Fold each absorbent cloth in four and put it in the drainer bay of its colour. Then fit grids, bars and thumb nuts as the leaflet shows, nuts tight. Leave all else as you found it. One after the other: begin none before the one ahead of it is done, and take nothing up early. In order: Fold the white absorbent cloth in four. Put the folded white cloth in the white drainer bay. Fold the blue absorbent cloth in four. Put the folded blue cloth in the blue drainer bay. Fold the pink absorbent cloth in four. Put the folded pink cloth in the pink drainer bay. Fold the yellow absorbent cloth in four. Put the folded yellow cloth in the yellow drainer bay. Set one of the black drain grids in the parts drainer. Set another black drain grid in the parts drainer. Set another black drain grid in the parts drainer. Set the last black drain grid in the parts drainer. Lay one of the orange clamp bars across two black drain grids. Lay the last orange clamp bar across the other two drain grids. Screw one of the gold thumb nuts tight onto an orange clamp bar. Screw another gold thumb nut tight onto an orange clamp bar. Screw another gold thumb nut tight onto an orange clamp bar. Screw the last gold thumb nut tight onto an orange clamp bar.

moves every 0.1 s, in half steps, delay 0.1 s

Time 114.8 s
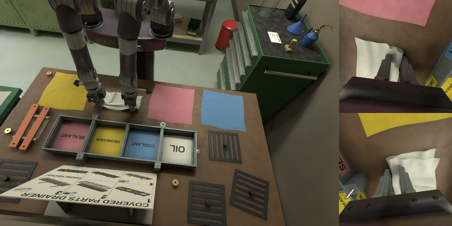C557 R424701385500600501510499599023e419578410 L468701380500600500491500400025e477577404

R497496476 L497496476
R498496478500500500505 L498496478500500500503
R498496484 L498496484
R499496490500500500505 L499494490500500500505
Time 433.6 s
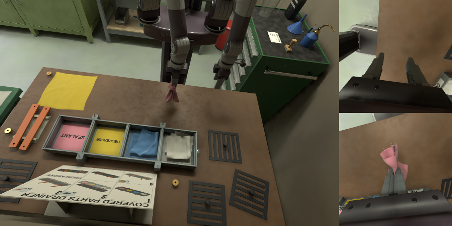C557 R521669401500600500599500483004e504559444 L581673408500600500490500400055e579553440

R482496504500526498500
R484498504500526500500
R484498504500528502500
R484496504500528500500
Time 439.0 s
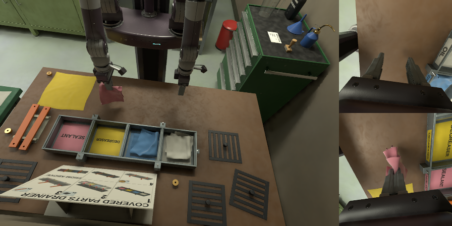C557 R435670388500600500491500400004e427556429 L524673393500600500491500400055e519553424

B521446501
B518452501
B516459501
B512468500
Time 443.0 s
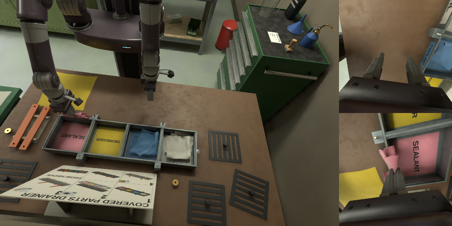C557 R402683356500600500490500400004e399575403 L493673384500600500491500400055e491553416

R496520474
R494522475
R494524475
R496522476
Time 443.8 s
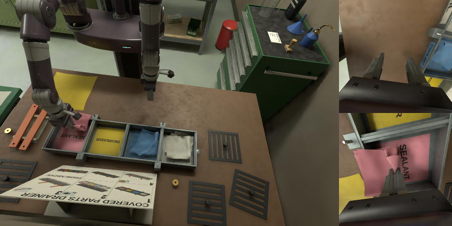C557 R400692346500600500490500401004e398588396 L493673384500600500491500400055e491553416

R494518482
R494516482
R496512482496500500500
R496508482494500501500
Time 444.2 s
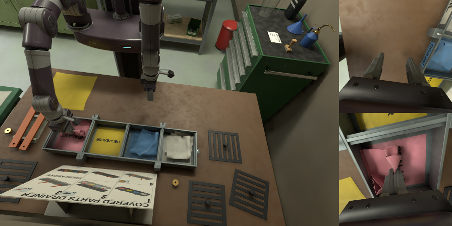C557 R400697341500600500490500400004e397594394 L493673384500600500491500400055e491553416

R496506482492500501500
R496506484492500501500
R496504484492500501500
R496504484494500501500
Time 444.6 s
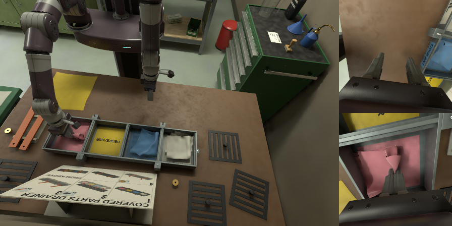C557 R399698337500600495490495401004e397596394 L493673384500600500491500400055e491553416

R496502484494500501500
R496500484492500501500
R496498484492500501500
R497500486494500501500
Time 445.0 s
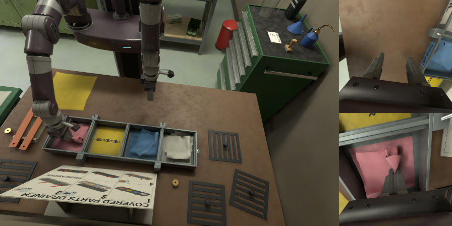C557 R398699334499600491490491401004e397597393 L493673384500600500491500400055e491553416

R499500486494500501500
R499500488492500501500
R499498494
hold
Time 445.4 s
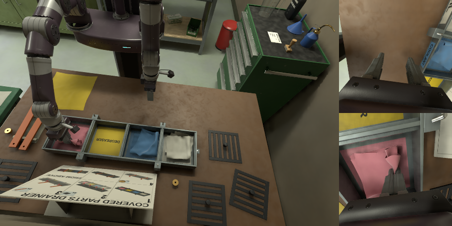C557 R398700331499599486491486401004e397598393 L493673384500600500491500400055e491553416

hold
hold
R500498500500500500514
R500498498498500500513
R500498498
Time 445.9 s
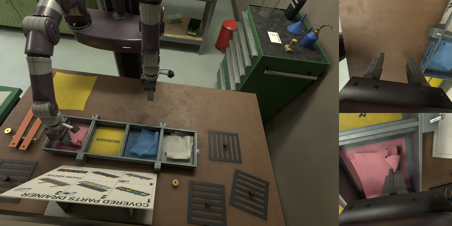C557 R398699330499599486491486401017e397598393 L493673384500600500491500400055e491553416

R498498498498500500500
R498498496496500500500
R499498494
R499496492
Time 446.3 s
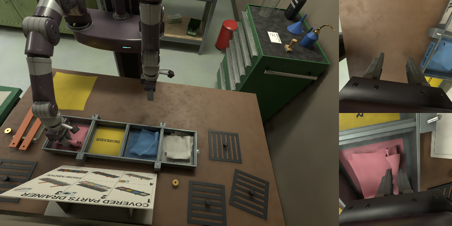C557 R398700329499599484491484402017e397599393 L493673384500600500491500400055e491553416

R499496490498500500500
R497498488496500500500
R497498488
R497496492
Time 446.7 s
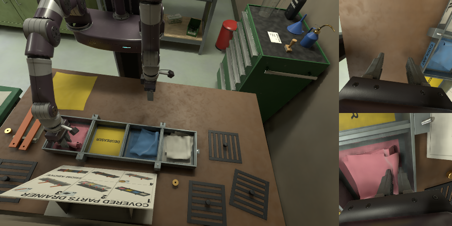C557 R398699327498598482491482402017e397600392 L493673384500600500491500400055e491553416

R500494496498500500504
R500486500
R500474502
R500462504502502500500
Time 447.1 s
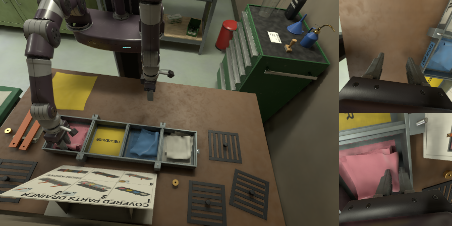C557 R398698325498598481491481402021e397599393 L493673384500600500491500400055e491553416

R501460506504502500504
R501462510504500500500
R502468516506500499506
R500472524508500499500
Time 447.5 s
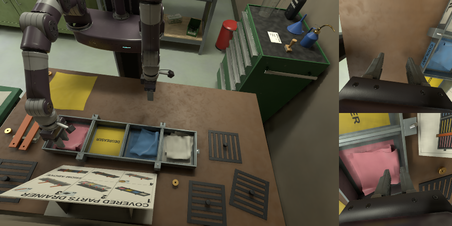C557 R398690327498599484490484402031e397593394 L493673384500600500491500400055e491553416

R503472532508500499506
R504474542508500499500
R505476548508500499505
R505478554508500499500
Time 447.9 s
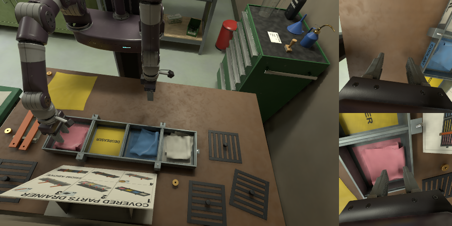C557 R398685333499599489490489401042e397585397 L493673384500600500491500400055e491553416

R505480554508500499500
R503488536
R502496516
hold
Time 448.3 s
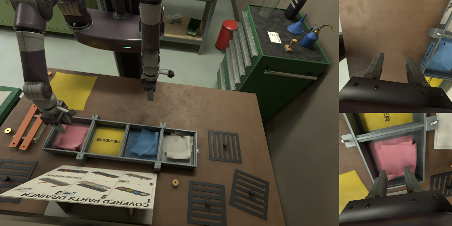C557 R399682342499600492490492401042e397579400 L493673384500600500491500400055e491553416

R500498502
hold
B496494500
B488484500
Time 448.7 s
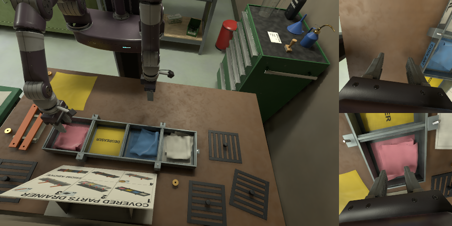C557 R399682342499600493490493401042e397579400 L493673384500600500491500400055e490553417

B480473500
B473464499
B467456499
B463451499
